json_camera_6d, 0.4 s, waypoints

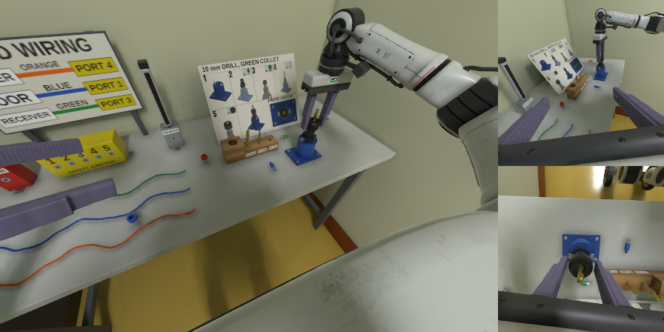R 218 -145 570, 0 67 74, -95 22 -20, 54. L -242 -1 246, 60 -29 74, 77 45 -44, 128. Camera 471, 0 -67 -74
{"right": {"position": [0.218, -0.145, 0.570], "rotation": [0.298, 0.709, -0.639, -0.954, 0.220, -0.201], "gripper": 0.054}, "left": {"position": [-0.242, -0.001, 0.246], "rotation": [0.207, -0.842, -0.499, 0.773, 0.453, -0.444], "gripper": 0.128}}

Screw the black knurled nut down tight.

{"right": {"position": [0.219, -0.145, 0.570], "rotation": [0.292, 0.711, -0.640, -0.956, 0.215, -0.197], "gripper": 0.009}, "left": {"position": [-0.242, -0.001, 0.246], "rotation": [0.207, -0.842, -0.499, 0.773, 0.453, -0.444], "gripper": 0.128}}
